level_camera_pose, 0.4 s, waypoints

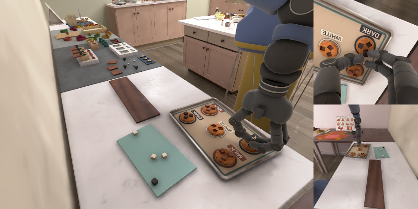R 264 400 352, 0 100 0, 68 0 -73, 3, tips 0 -15 159, 15 14 161, -15 8 159. Camera 1219, -3 58 82, 100 5 0
R566600338500600500568500427003t500500500i500500500m500500500

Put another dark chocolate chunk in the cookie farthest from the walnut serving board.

R566602338500600500566499425000t500503498i500496498
